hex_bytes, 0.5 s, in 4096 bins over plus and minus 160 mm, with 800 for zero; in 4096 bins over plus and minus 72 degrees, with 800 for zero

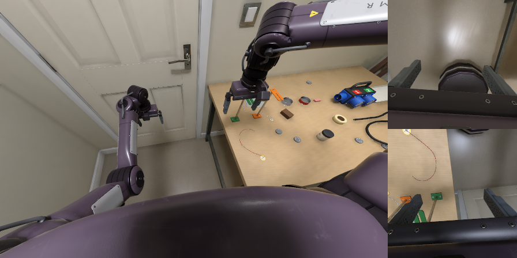R 185 391 354, 0 100 0, -99 0 -16, 110. L -241 593 430, 0 100 0, 99 0 16, 110. Base. Camera 619, 0 84 55, 100 0 0

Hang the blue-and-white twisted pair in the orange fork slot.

7FE7FA82280080080000080D7F9828800800800000800800800
